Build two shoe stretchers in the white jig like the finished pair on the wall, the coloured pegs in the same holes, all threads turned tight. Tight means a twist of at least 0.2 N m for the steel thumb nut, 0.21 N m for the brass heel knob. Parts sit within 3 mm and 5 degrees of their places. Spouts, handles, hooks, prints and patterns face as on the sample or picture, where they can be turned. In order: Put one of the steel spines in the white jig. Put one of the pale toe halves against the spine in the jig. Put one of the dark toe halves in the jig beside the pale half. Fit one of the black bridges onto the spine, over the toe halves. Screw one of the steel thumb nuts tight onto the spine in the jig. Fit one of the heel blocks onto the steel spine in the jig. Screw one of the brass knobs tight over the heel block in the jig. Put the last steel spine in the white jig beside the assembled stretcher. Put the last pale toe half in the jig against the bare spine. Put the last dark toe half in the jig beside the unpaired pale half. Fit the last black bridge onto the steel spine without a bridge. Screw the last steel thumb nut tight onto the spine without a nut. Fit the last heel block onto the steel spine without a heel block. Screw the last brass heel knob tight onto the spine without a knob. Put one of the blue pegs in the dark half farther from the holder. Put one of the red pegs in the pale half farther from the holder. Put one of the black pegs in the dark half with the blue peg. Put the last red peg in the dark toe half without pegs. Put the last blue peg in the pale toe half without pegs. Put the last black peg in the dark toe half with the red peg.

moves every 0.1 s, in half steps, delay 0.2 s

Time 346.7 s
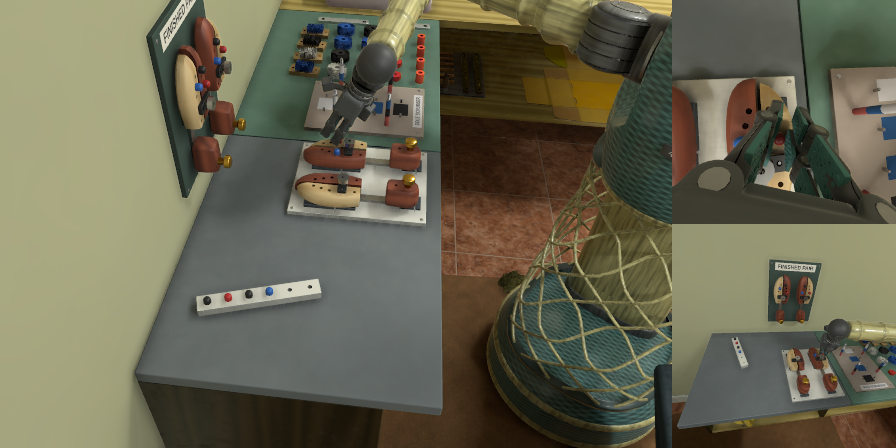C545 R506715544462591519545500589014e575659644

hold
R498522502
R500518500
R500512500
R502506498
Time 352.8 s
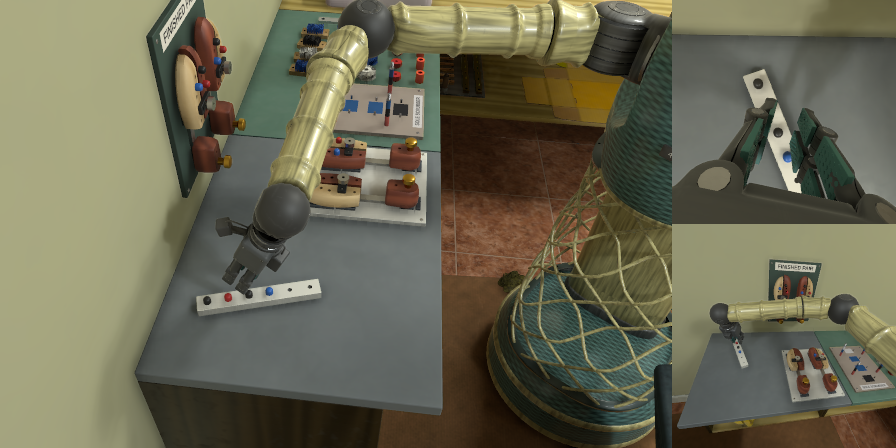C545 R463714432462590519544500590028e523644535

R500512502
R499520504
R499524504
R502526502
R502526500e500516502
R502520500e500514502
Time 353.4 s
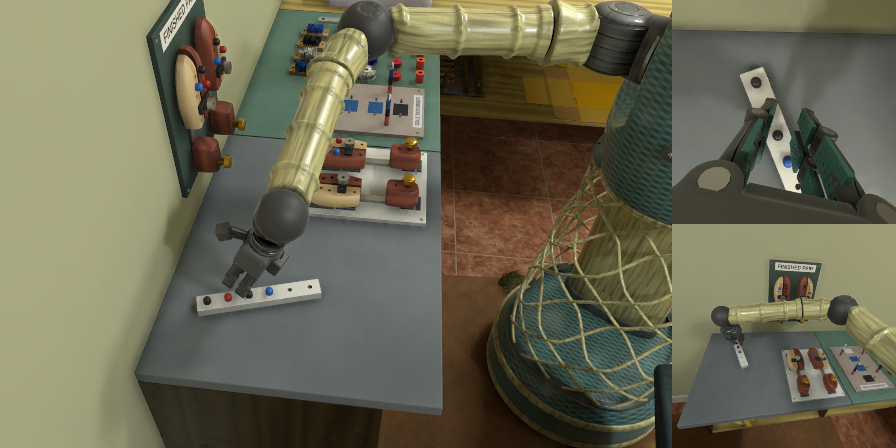C545 R462719433462590519544500590028e523646534

R502514500e500508502
R504506501e499508504
R504502501
hold
hold
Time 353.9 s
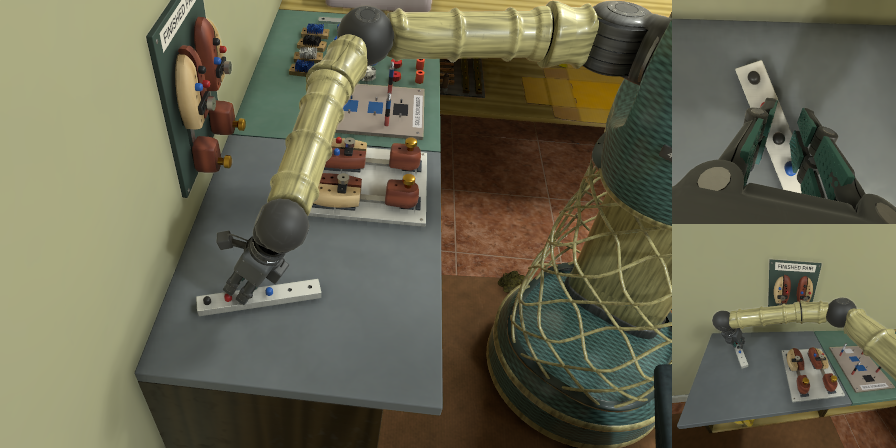C545 R463723433462590519544500590028e522649534

R502500500500500500490
R502500500500500500490
R502500500500500500472
hold
hold
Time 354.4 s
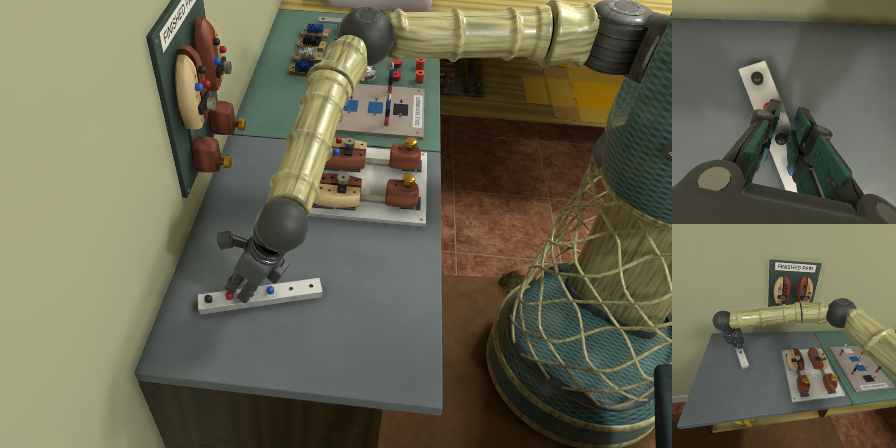C545 R463723433462591519544500590014e522649535

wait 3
R502494500
R502488500
R502476500
R504466501
R505460505
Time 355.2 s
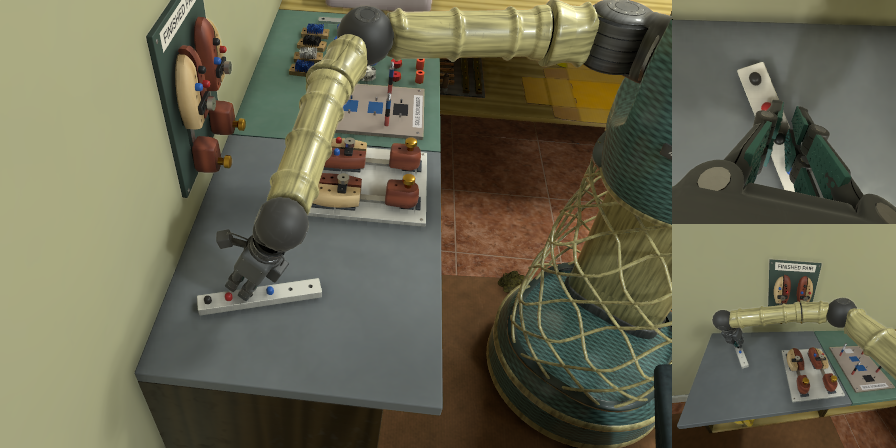C545 R462722433462591519544500590014e522647535

R508460512
R511460525
R515460540e501488547
R519462557e503494568
R523462568
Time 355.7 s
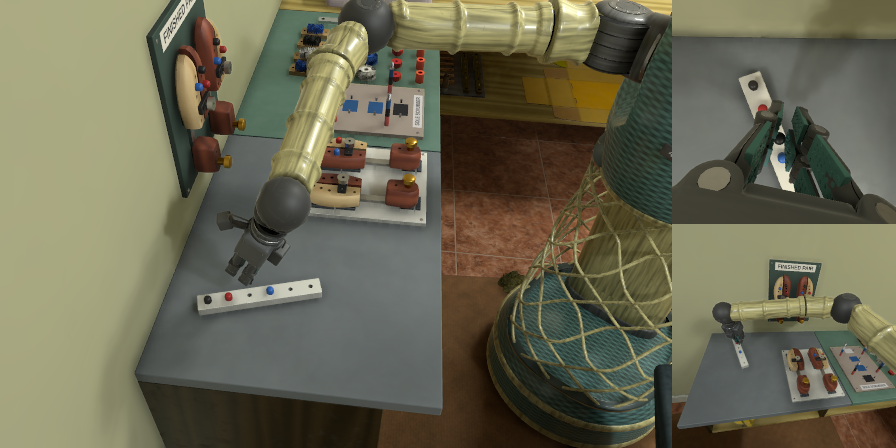C545 R464711437462590519544500590014e523643542

R529470583
R534482594
R540492608e520510616
R542498618e527520623
R542502627
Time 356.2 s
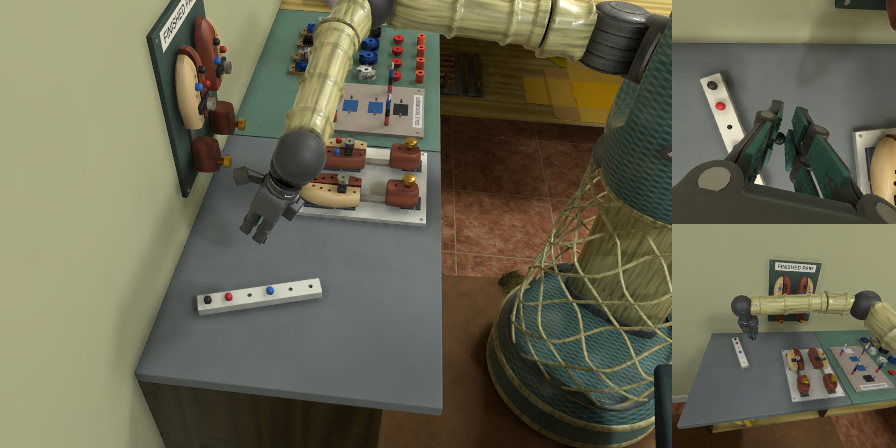C545 R471703459461590518544501590014e526641567

R542500629500502498500
R544502627
R545502625
R545504625
R545506623
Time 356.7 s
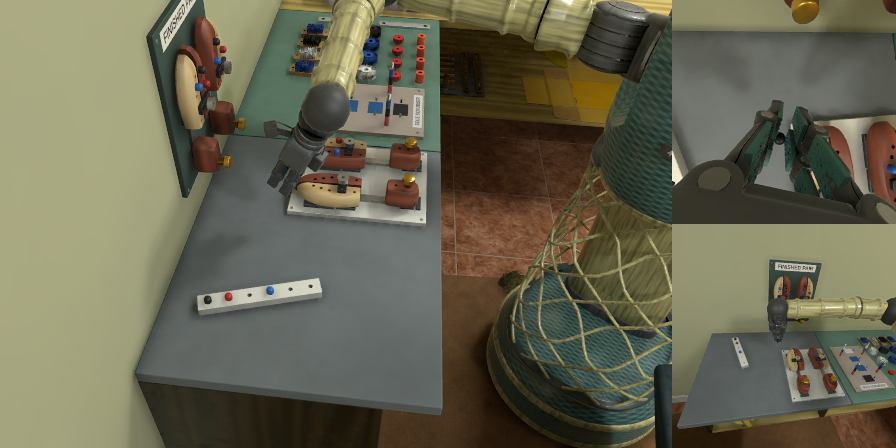C545 R482704493462591518544501590014e538646601

R541506614
R535508603
R530510587
R526510574
R521508559502502500500
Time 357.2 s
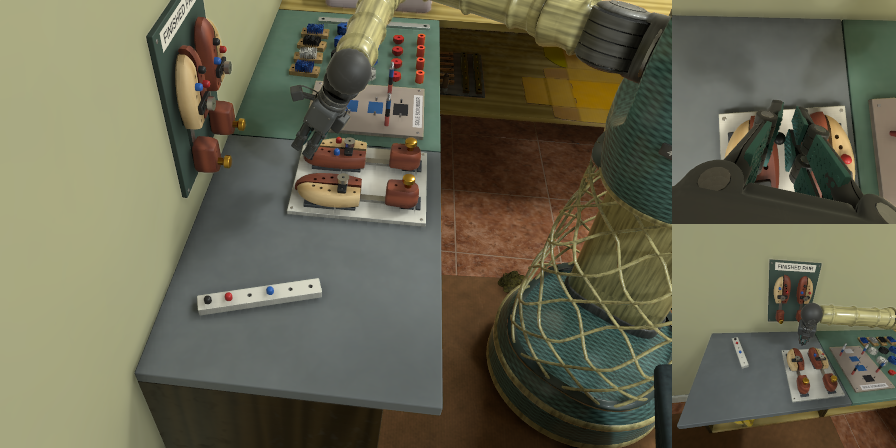C545 R492705523462591518544501590014e556654627

R517508546
R513506529
R507504516
R505502507
hold
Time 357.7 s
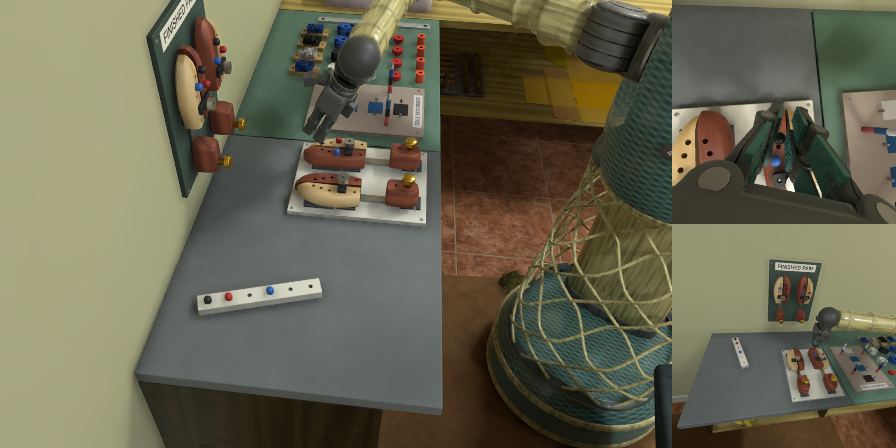C545 R496707536462590519545500589014e565657636

hold
hold
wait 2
R500502498
R501502496
hold
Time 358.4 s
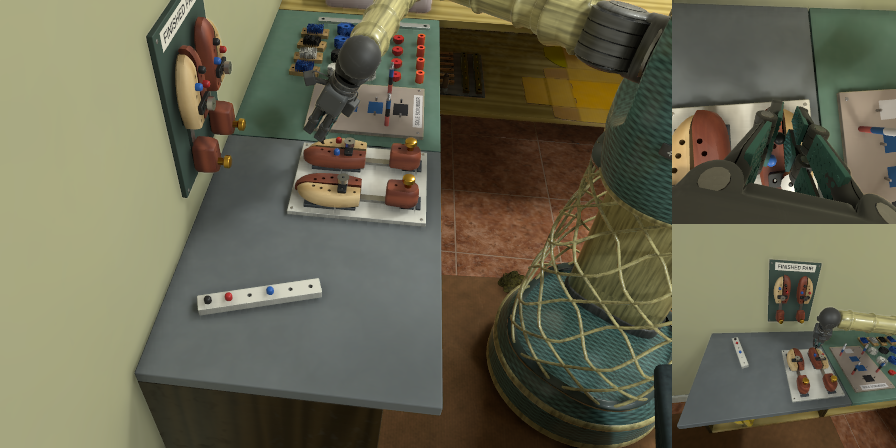C545 R496707537462590519545500589014e565657636

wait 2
R502500500
R500502502
R500506502500500498500
R502508500
R502510500
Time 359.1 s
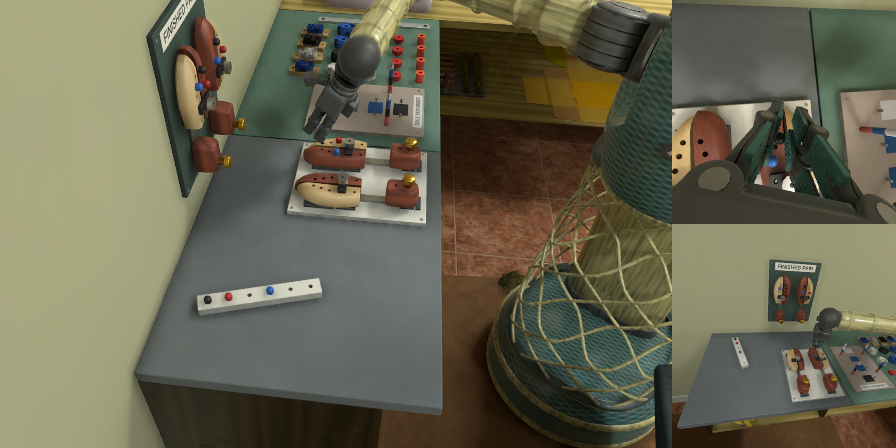C545 R496707537462590519545500589014e565657636

R502510500
R502510500
R502510498
R502512498
R502512498
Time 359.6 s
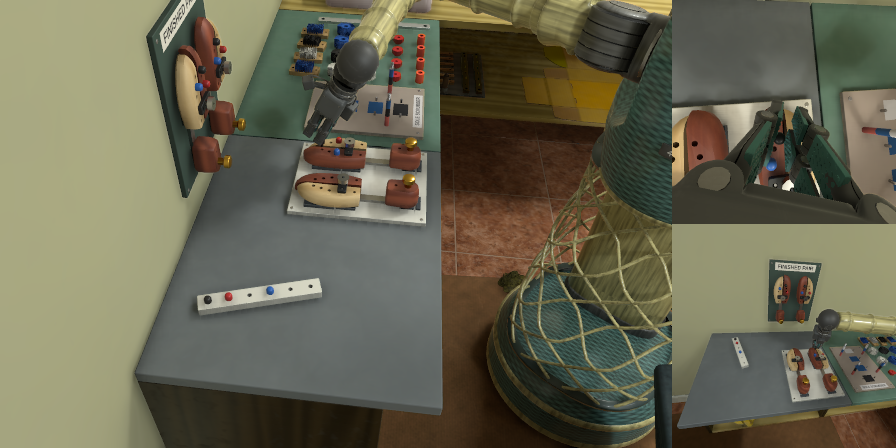C545 R496710537463591519545499589014e565657636

R502510498
R502508498
R502508500
hold
hold
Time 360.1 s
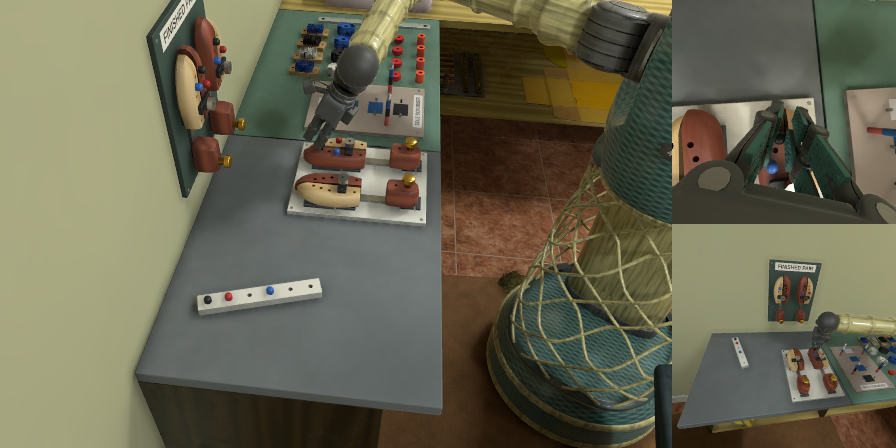C545 R496713537463591519545499589014e565657636

hold
R500508500
R500512500
R500516500
R500520502
R500522502
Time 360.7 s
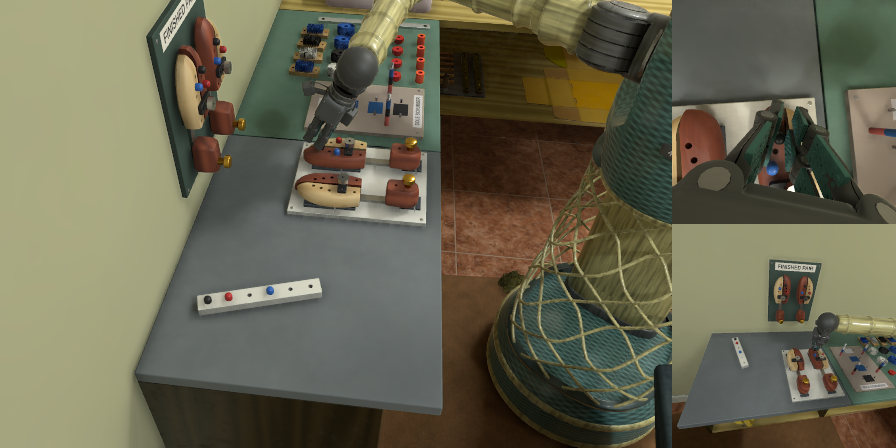C545 R496714537463591519545499589014e565657636

R500522502
R498524502
R498526502
hold
hold
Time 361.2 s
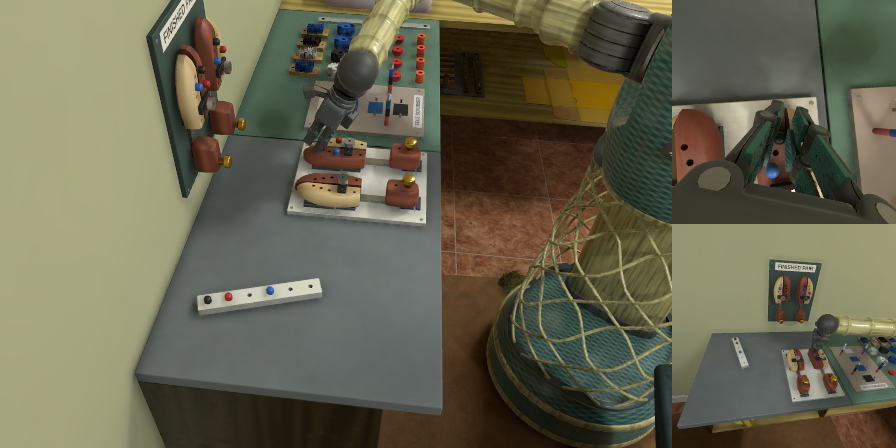C545 R496715537463591519545500589014e565657636

R498520502
R500516502
R500512500
R502506500
R502502500
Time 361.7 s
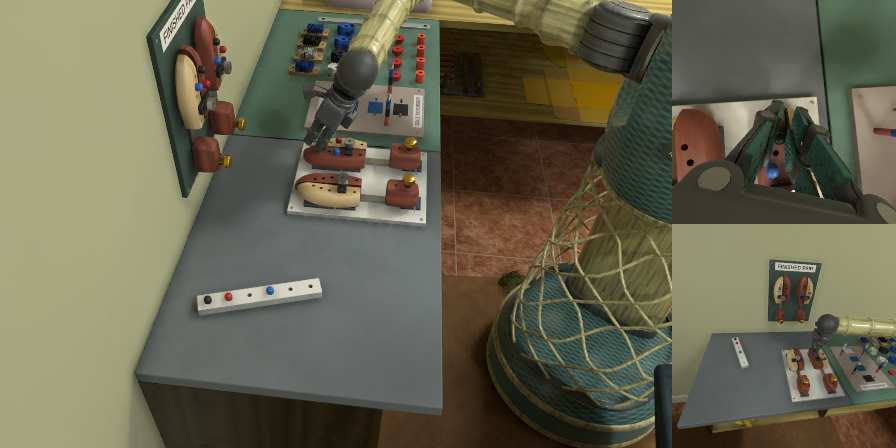C545 R496715537463591519545500589014e565658636

hold
R502500498
R502500498502500500510
R502500498500500500506
hold
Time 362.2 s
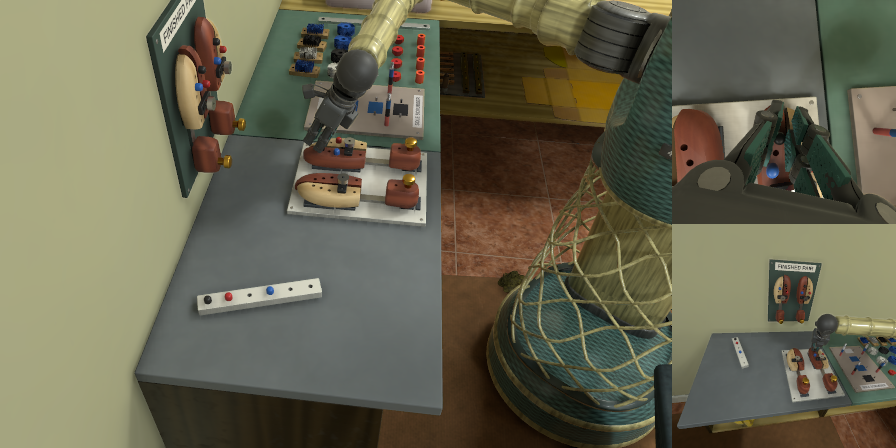C545 R496715537463591519545500589014e565658636

hold
hold
hold
R502496500
R502490500e503492505
R502484498e502496500
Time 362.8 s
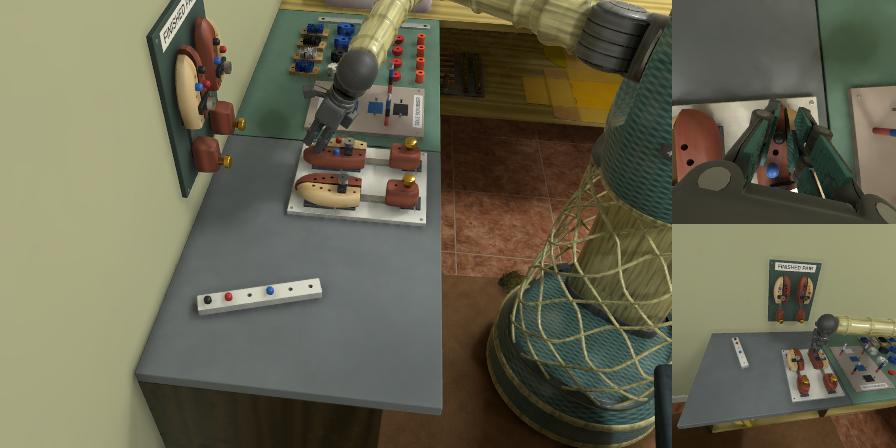C545 R496715537463591519545500589020e565658636

R502480498e502502500
R500474498e504500503
R501478496
R498476487
R492478478502500500508
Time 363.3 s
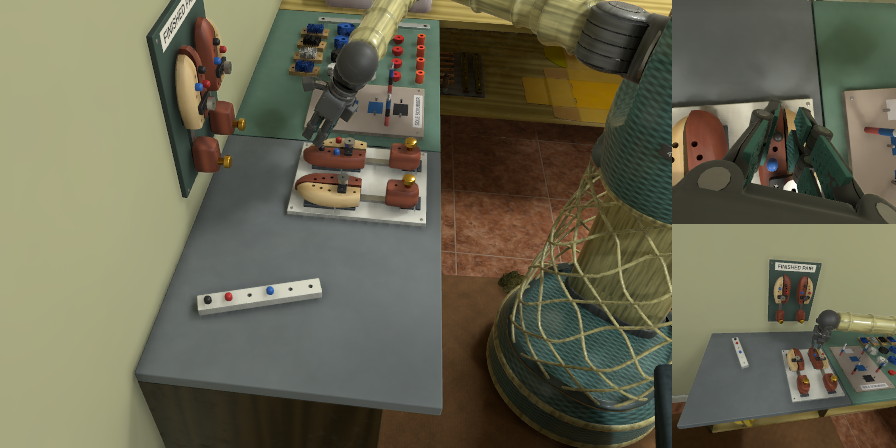C545 R496709537463591519545500589020e565657636

R487478465
R483480450
R476488436
R470496423
R467500408
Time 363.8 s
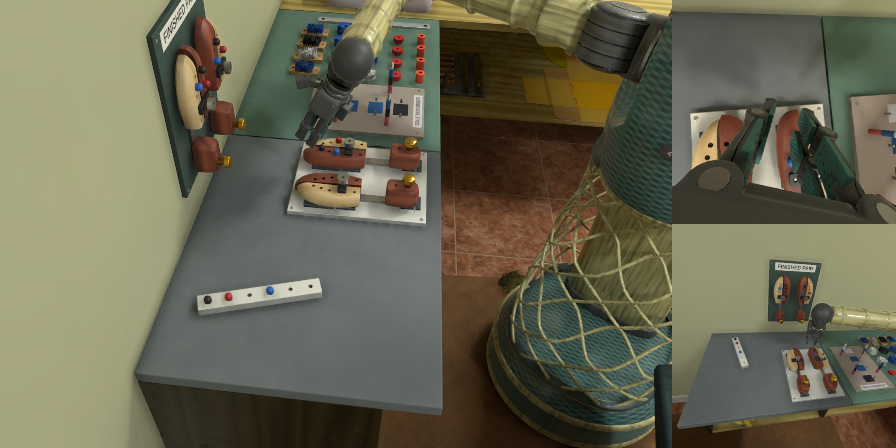C545 R492704528463591519545499589028e559654630

R463500399
R457498388500498502500
R454498381e437480394
R453500379
R453502379
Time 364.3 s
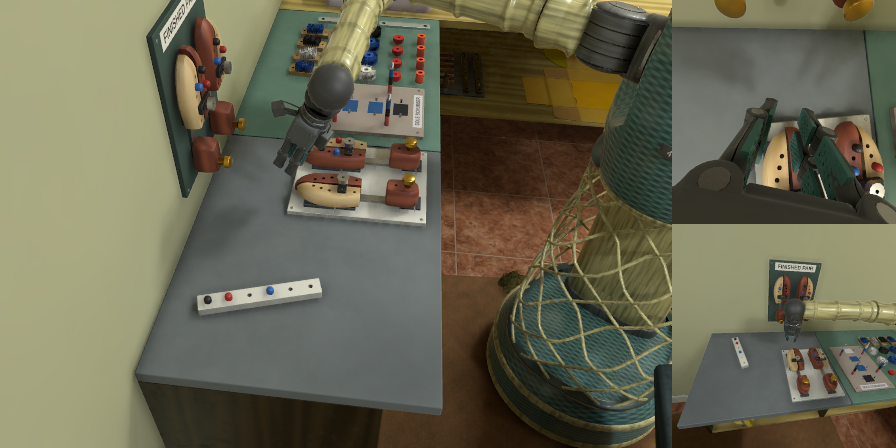C545 R481704501463591520545499589028e541647607

R453502379
R455508379e464490385
R453512379e470500384
R454518383e476502383
R458522392e483502389
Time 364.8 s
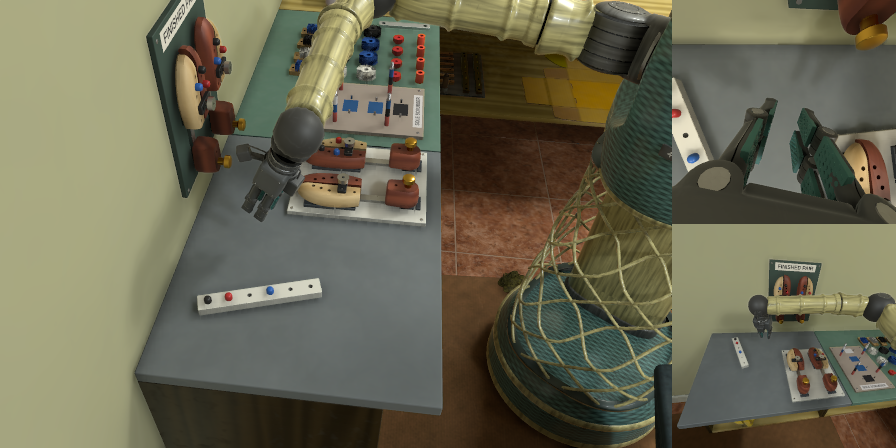C545 R466705464463591520545499589028e525642566

R462522405497498504500e489508402
R467522420e494512417
R472520433e498508428
R478522447e499514441
R484518458
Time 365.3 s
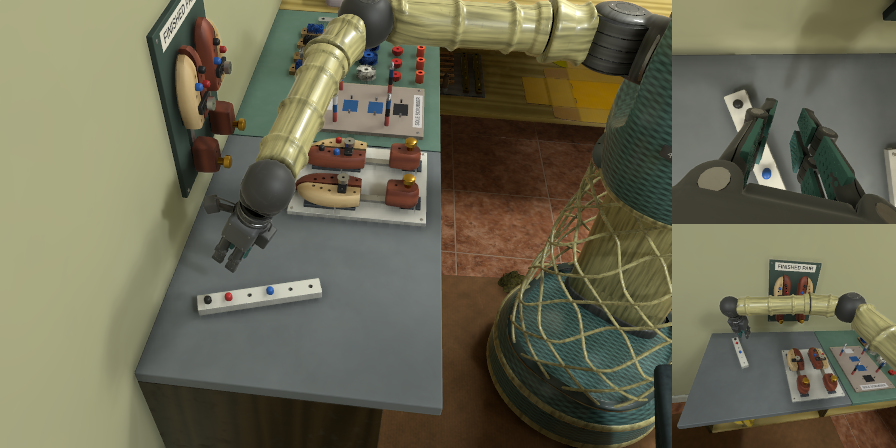C545 R457711440463591519544499590028e523643543

R489512471
R495504485
R499500496
R502500500
hold
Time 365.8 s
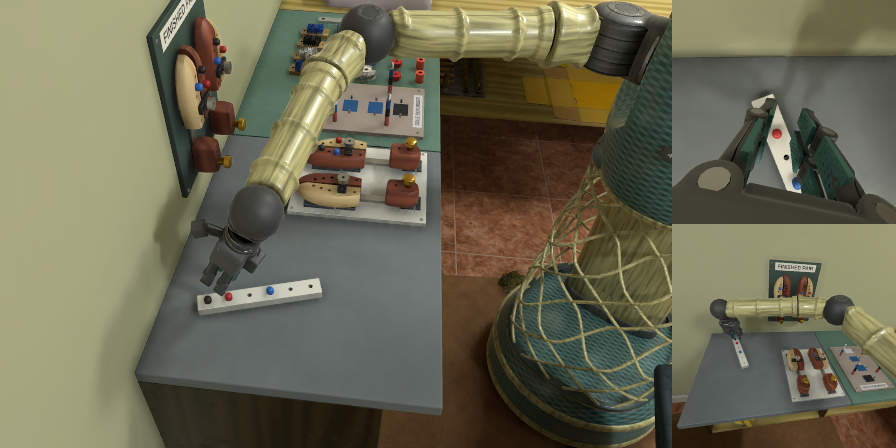C545 R453714431462591519544500590028e523645530

R502500500
hold
hold
R504498501
R504498503
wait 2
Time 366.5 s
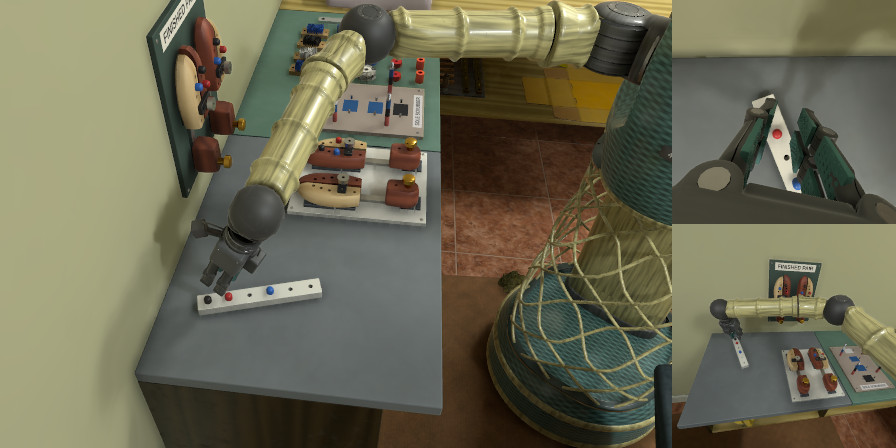C545 R453714431462591518544500590028e523645530

hold
R502504498
R502510498
R502520500
R502526500
R502528500
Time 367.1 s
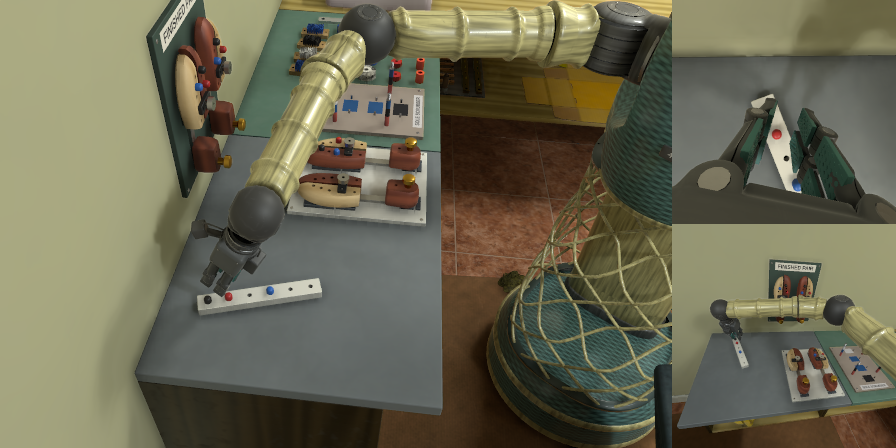C545 R453716431462591519544500590028e523646530

R502526500
R502520500e500516502
R502512500
R502506500
hold
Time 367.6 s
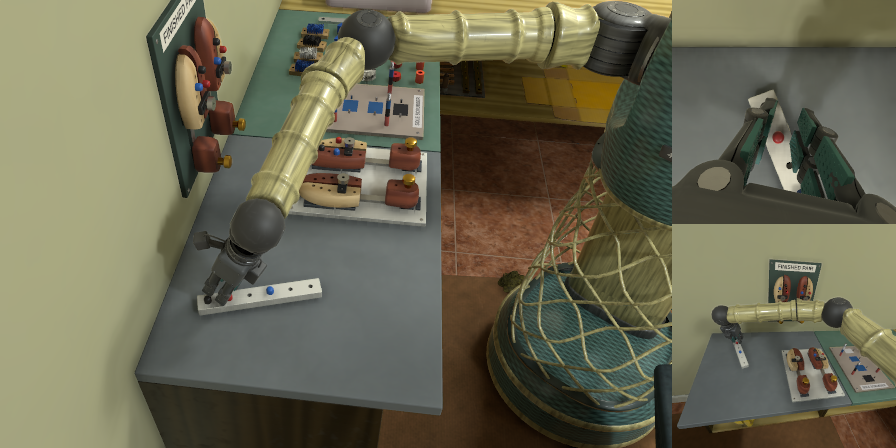C545 R453723431462591519544500590028e523649529

R504500501500500500472
hold
R502500500
hold
hold
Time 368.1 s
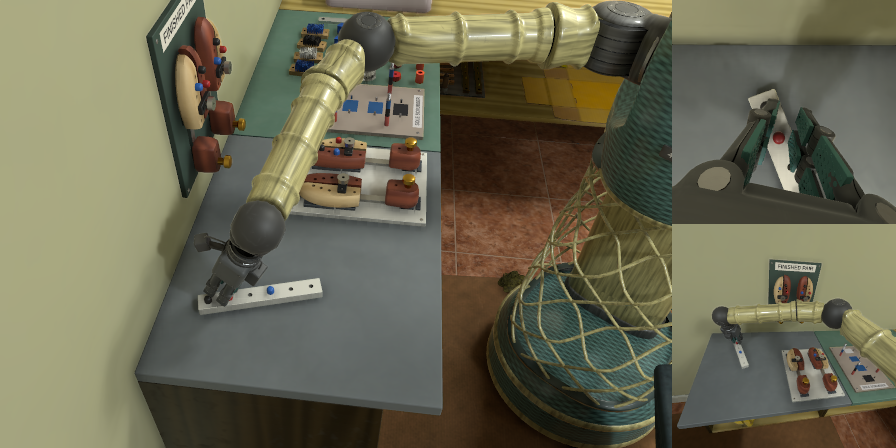C545 R453723431462591519544500590014e523649529

hold
R502494500
R502488500
R502476500
R504466501
R507460505
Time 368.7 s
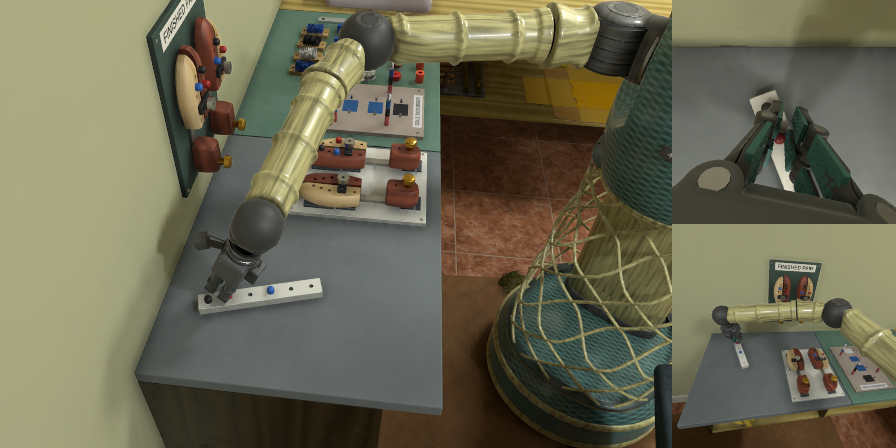C545 R453721431462591518544500590013e523647530

R510460512
R516458523e498490532
R524460535
R531462549
R539462559
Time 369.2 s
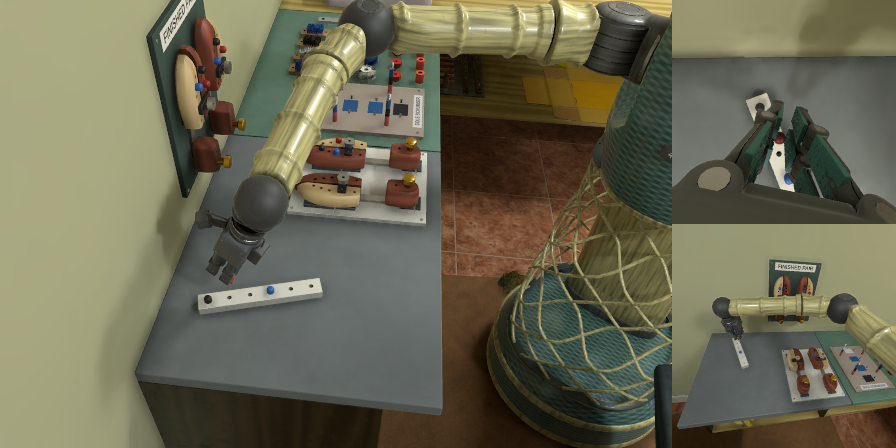C545 R455711435462591518544500590013e523644534

R549470573e505494589
R557480585e509500600
R564492598e515502611
R569498607e522506618
R571502614502502498500e529512624
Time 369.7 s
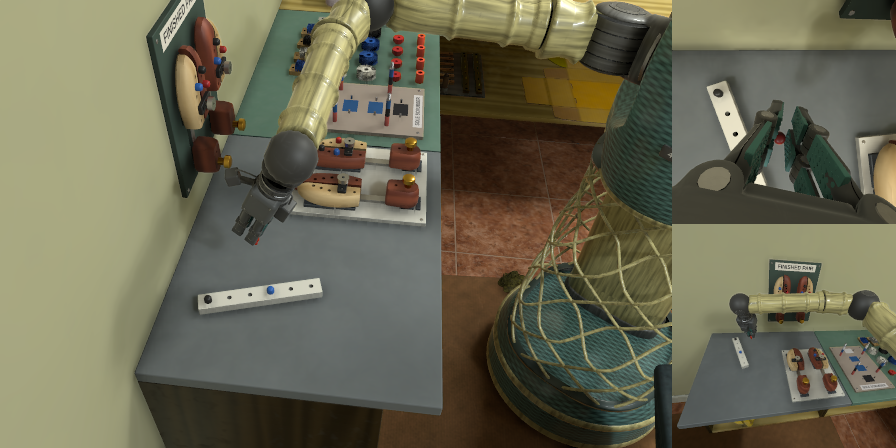C545 R469703457461590518544501590013e525641562

R571504614e535516623
R572504610e541520622
R572506608e546526617
R566508601
R559508591
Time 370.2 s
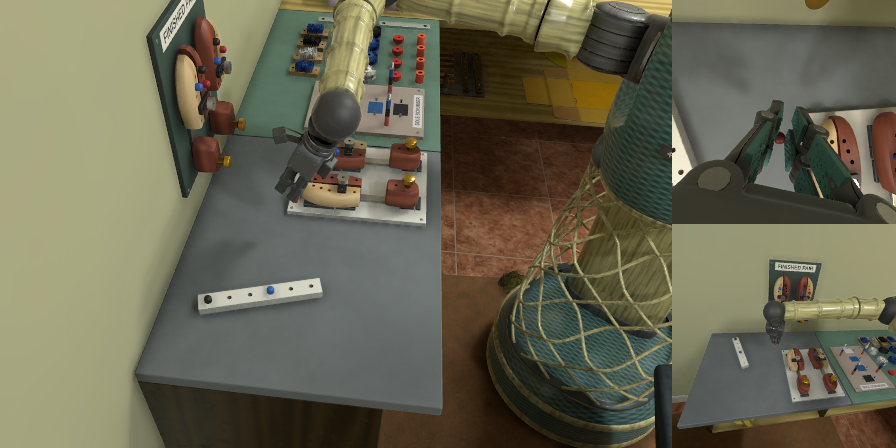C545 R487704487461590518544501590013e534645594

R552508578500502498500
R544508566
R534510554
R526508542
R519506526
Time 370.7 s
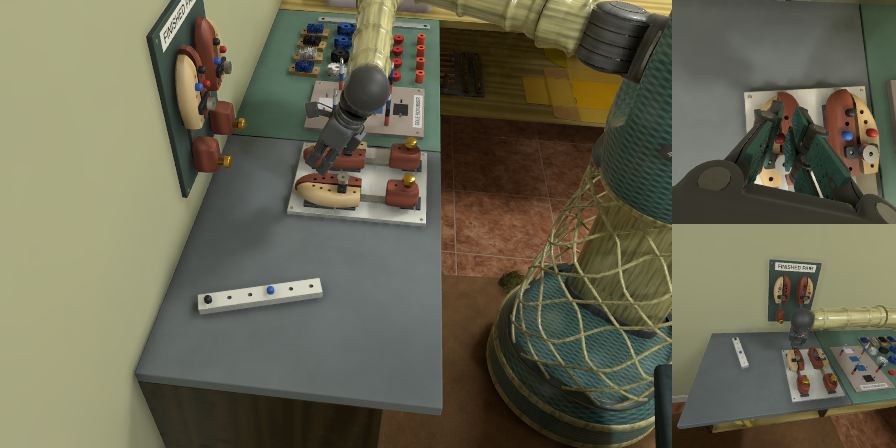C545 R500706508462590519545500590013e546650614

R513504515
hold
hold
hold
R502500500
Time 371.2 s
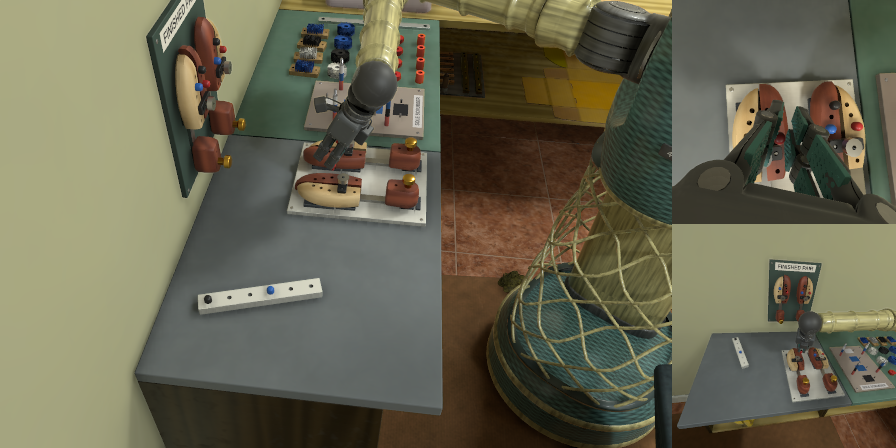C545 R502707512462591519545500589013e549651618

hold
R502502500
hold
hold
hold
R502500498
